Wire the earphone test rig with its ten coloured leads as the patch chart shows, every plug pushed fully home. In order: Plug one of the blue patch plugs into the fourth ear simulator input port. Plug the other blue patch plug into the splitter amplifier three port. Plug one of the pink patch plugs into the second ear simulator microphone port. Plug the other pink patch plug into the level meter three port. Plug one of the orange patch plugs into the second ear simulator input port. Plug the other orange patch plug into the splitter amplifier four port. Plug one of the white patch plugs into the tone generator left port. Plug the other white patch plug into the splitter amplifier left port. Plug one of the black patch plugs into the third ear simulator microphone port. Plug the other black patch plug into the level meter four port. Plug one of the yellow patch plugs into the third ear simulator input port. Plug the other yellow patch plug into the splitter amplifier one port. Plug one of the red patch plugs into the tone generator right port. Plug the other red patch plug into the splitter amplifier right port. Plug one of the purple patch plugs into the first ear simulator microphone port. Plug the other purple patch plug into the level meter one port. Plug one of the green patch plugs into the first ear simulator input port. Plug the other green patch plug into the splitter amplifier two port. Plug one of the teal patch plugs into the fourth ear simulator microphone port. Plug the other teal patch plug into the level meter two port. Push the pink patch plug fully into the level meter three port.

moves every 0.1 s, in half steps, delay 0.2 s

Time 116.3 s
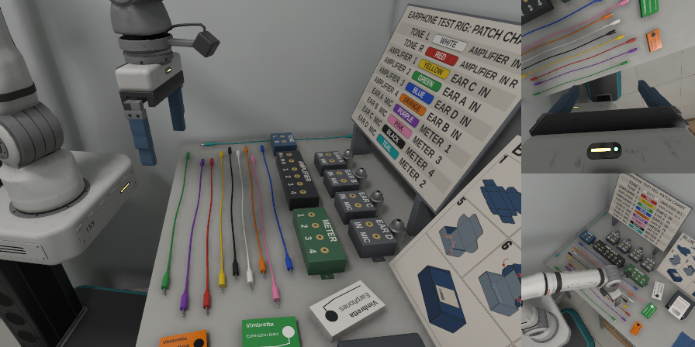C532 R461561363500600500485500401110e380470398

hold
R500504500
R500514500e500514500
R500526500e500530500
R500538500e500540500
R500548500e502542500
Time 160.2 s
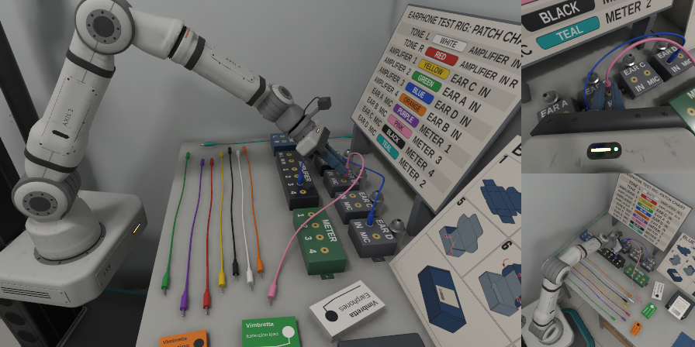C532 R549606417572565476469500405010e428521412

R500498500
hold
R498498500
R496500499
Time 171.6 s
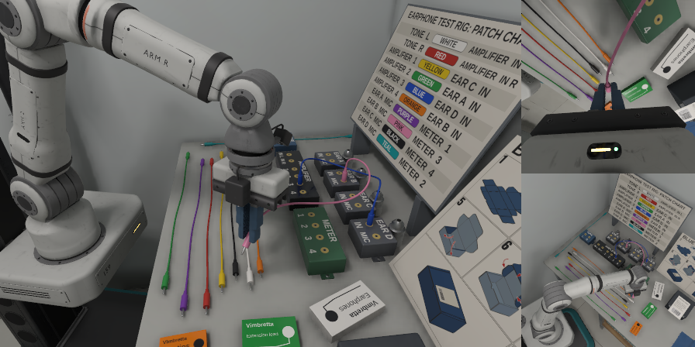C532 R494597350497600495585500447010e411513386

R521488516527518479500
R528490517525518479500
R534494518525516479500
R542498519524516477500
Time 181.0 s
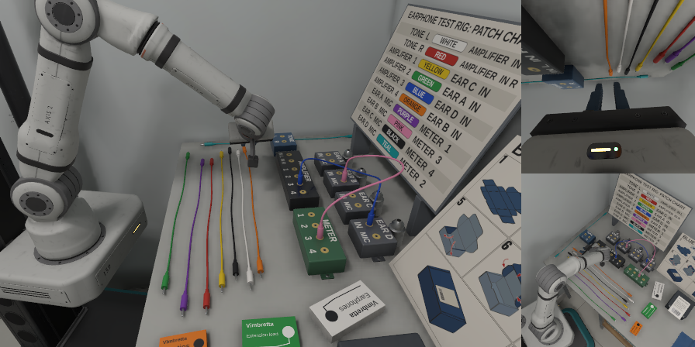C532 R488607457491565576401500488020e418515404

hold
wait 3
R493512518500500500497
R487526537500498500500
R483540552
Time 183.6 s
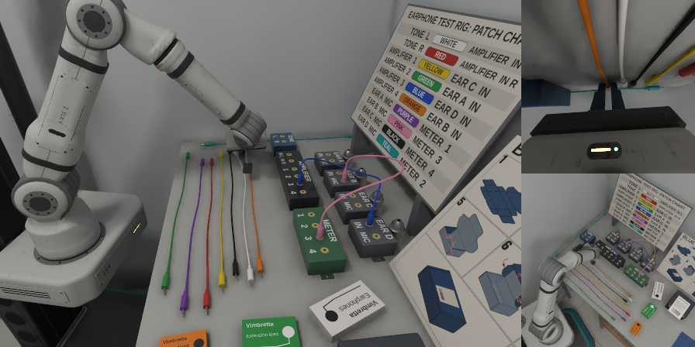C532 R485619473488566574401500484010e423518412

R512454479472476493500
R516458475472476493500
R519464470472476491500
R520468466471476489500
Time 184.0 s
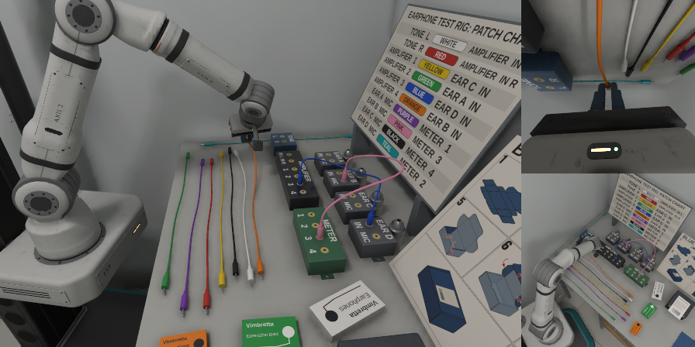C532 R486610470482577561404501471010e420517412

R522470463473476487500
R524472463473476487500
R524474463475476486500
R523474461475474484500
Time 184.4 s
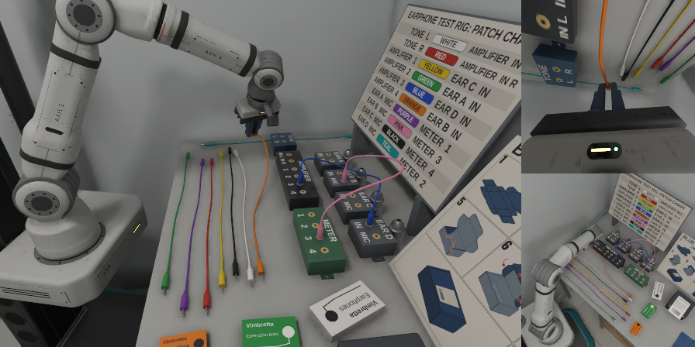C532 R491602463479589540411501454010e419517413

R523472461476474482500
R524472463476476482500
R522474463478476482500
R524474463478476480500
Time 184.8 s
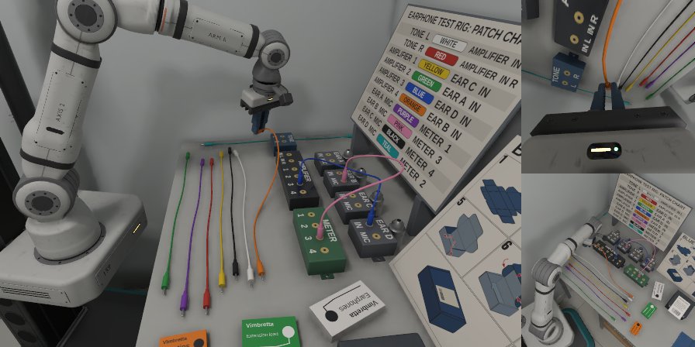C532 R497596454486597517423501436010e419516414

R523472461479476477500
R523472461479476477500
R521472461481476477500
R524474463483474477500
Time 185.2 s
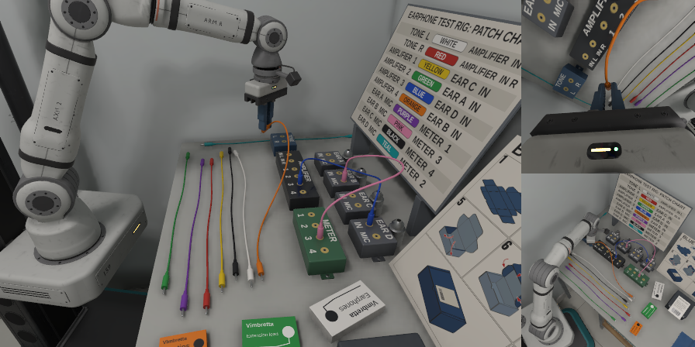C532 R501591447498600503434500424010e416515414

R523474461483474475500
R524474463485476474500
R524474465487476474500
R526476467487476474500
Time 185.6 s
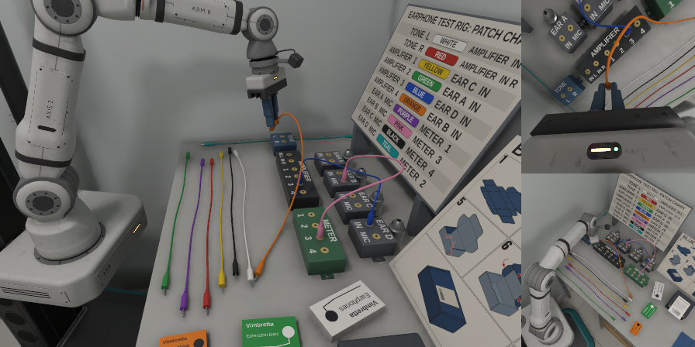C532 R507584438519598490452500412010e408512411

R529480468489476472500
R531482472489476472500
R537488479491476471500
R546494485492476471500
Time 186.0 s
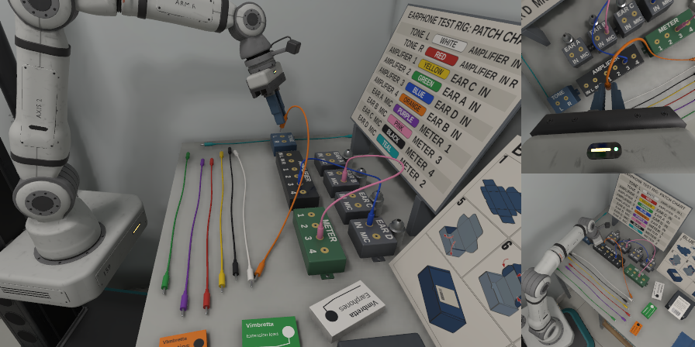C532 R512580431537592487467500406010e403510409

R561502487495476472500
R577508490496478476500
R594512490497488486500
R600516489
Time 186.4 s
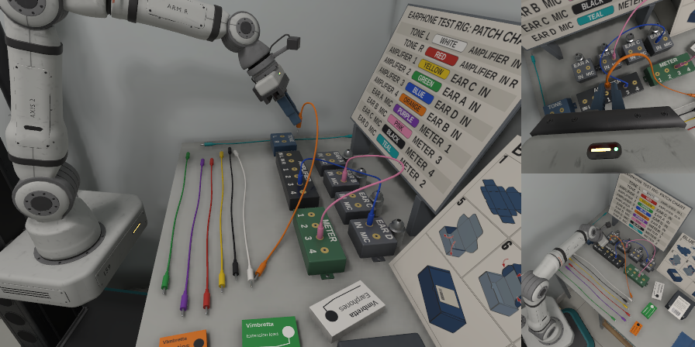C532 R524579427560580492486500401010e404510407

R588538490
R566558492
R538574497
R516580499
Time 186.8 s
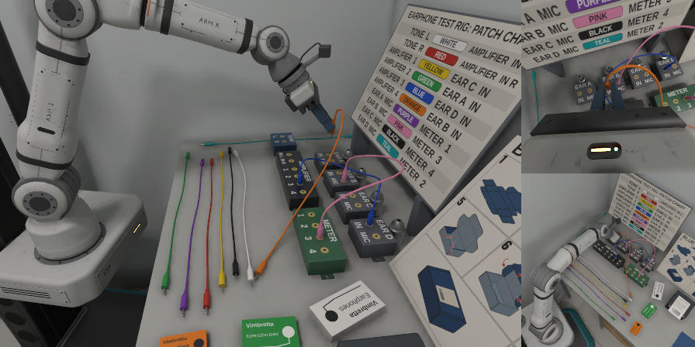C532 R544585425563578493490500401010e420517409

R504570499
R500550500
R500526500
hold
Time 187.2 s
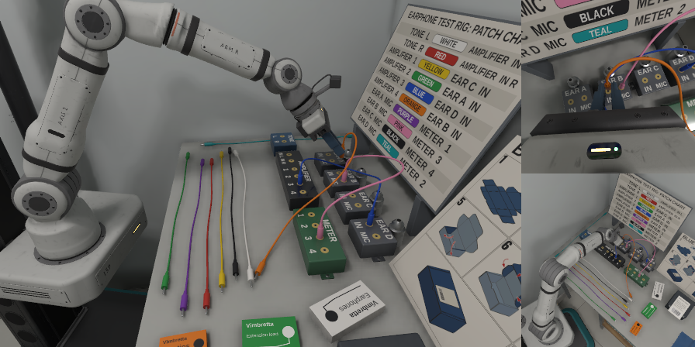C532 R547599425563577493490500401010e425519410

hold
hold
hold
hold
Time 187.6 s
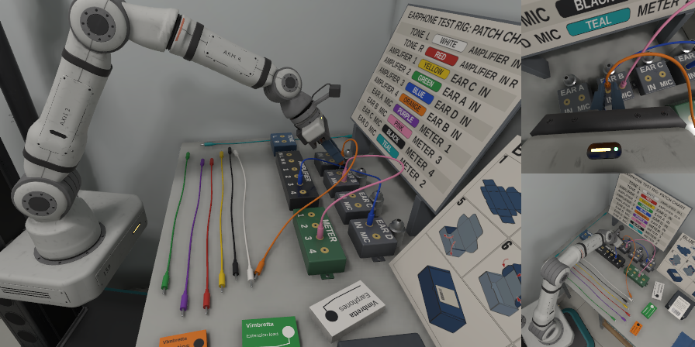C532 R547603425563577493490500401010e426520410

hold
R501510504
R503518506
R503520504
R500516502
R500514500
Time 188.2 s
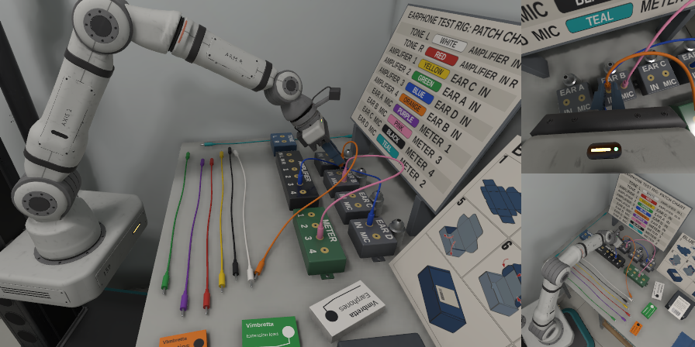C532 R548605426563577493489500401010e427521411

R500514500
R500514500
hold
hold
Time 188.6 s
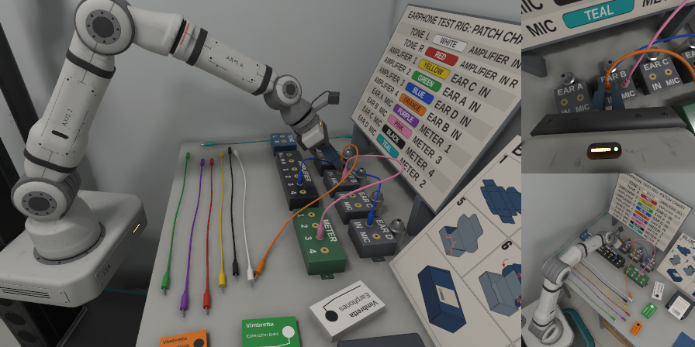C532 R548608426563577493489500401010e429521411

R502512500
R502520500
R502522502
R500528502
R500534502
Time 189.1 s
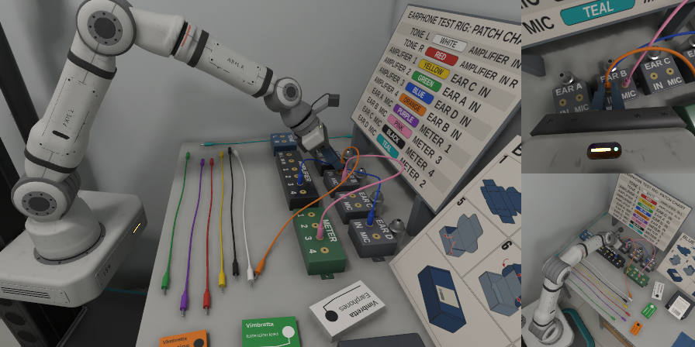C532 R548608426564577493490500401010e429522411

R500538502501498504500
R500536502
R502532502501500506500
hold
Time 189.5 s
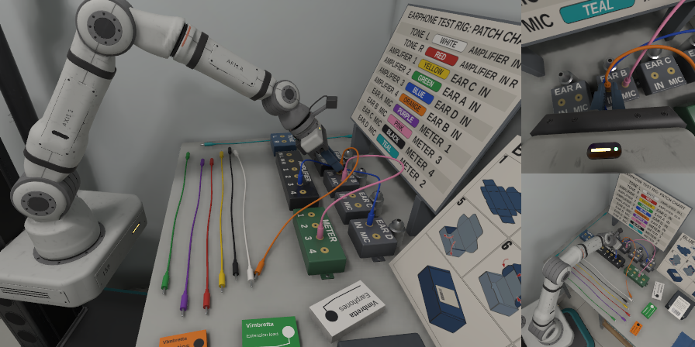C532 R548610426565575493490500401011e429522411

hold
R500514502
R500504502
R500502502
R500502502500500502510
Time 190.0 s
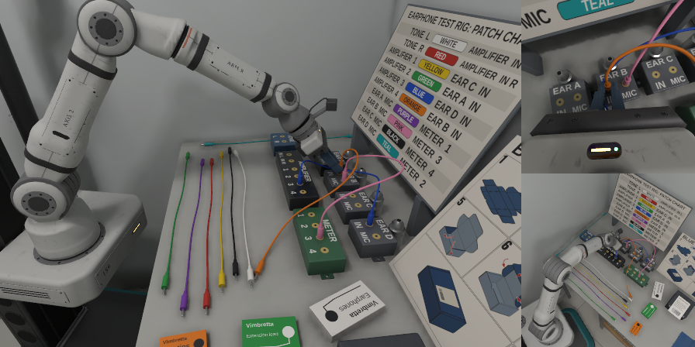C532 R548611426564576493490500401010e429522411

hold
hold
R500500500
hold
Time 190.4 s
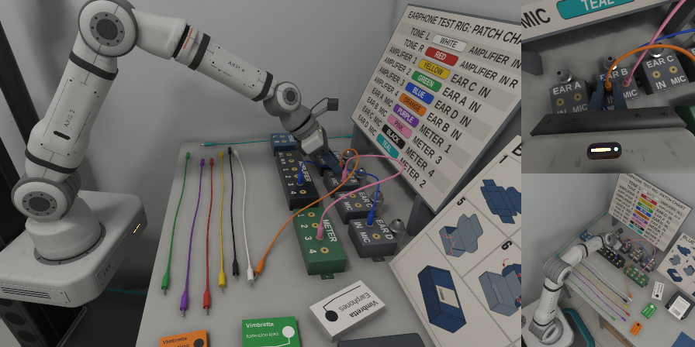C532 R548611426564577493490500401020e430522411

hold
R486482501
R468462502500498502500
R450448505500492510500
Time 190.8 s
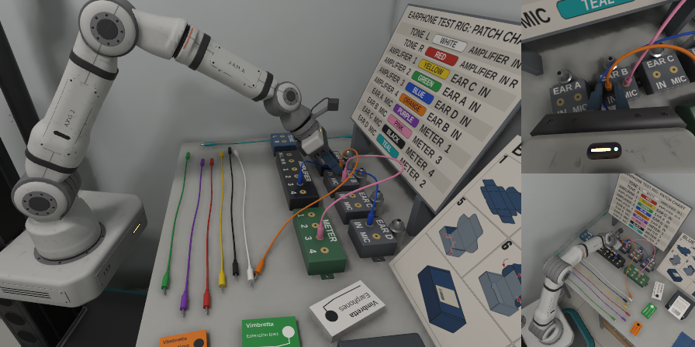C532 R548611426563577494490500401020e430522411

R440446507501486518500
R430446509502478524500
R424442508501474528500
R422442509497474529500
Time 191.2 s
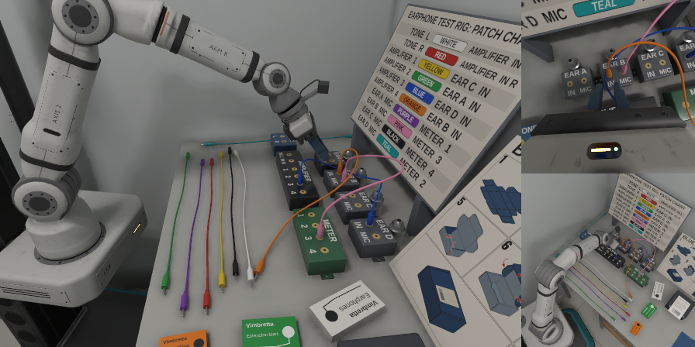C532 R535598427555584500500500400020e417515409

R424444506497474529500
R423448500495474529500
R423452490496474531500
R425458480493474530500
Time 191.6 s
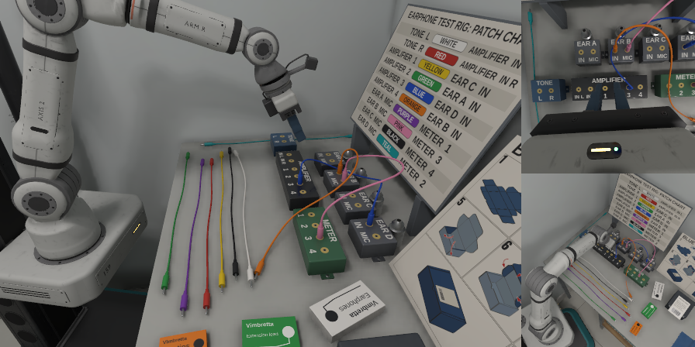C532 R520587428539592506516500401020e409512407

R425464469491474528500
R425472457489474529500
R425476449489474529500
R426478443487474529500
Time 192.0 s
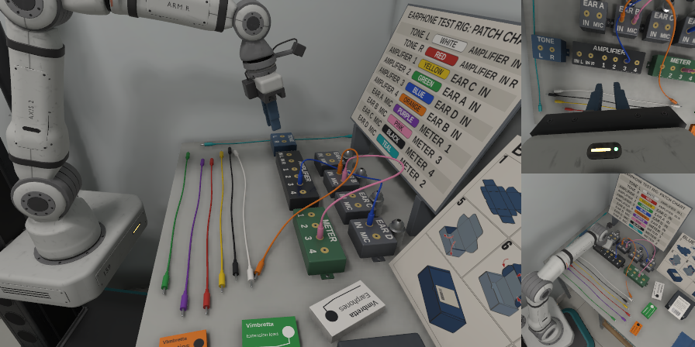C532 R504579423518598506535499406020e403510404

R428478442487474527500
R436484443485474527500
R447490443482474526500
R463498444482474524500
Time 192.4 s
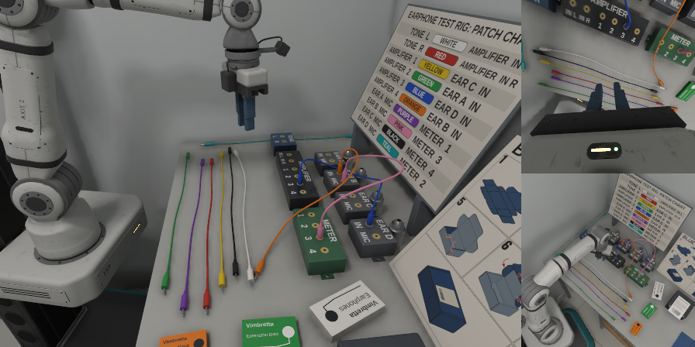C532 R487574410496600497555500416020e397508402

R479506445480476524500
R502518447480476524500
R519526450480474522500
R535534451477474521500
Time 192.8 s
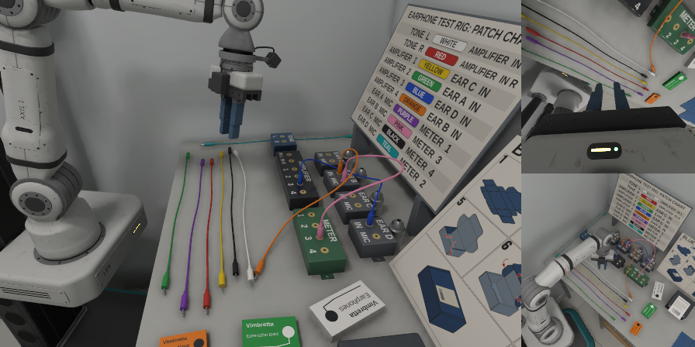C532 R482575399483597484568500427020e399508402

R550540452477474519500
R563548454477474517500
R564548453476474515500
R563548458476476513500
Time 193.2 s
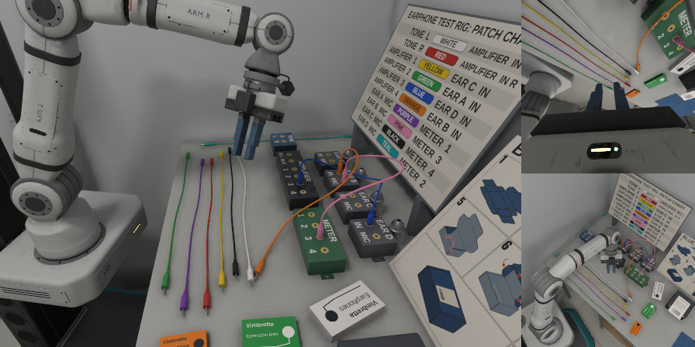C532 R491583389474590464581501441020e412513402

R560544460478478510500
R547534469481482508500
R532522478487486505500
R514510489
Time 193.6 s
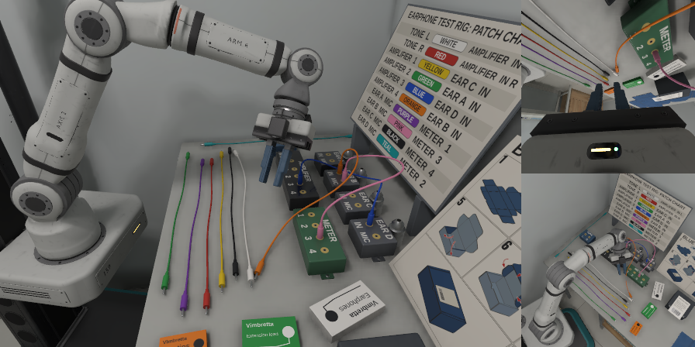C532 R505593379473579444590500457020e431522404

R506502497498498500500
hold
hold
hold
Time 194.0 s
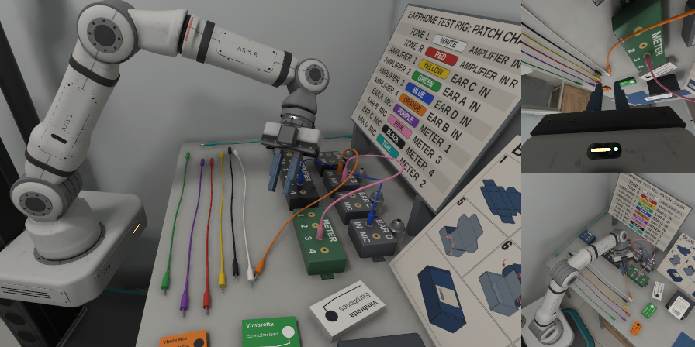C532 R507595378474577441592500460020e433524404

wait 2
R493514487500498500497
R487528472500496500500
R480542457500494500500
R476550450500492500500
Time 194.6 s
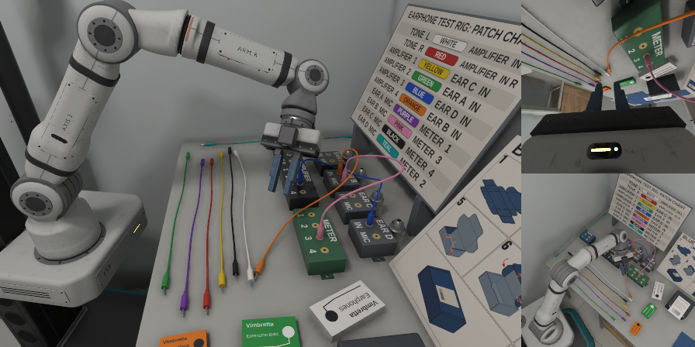C532 R507596377475577441592500460020e432523404

R474556446500490500500
R476556446500492500500
R479554451500494500500
R484550456
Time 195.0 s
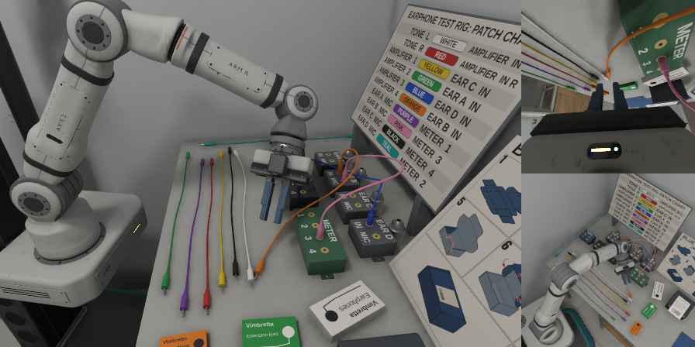C532 R501608365478577440594500466017e430522399

R487542466
R493534475
R495528485
R497520493
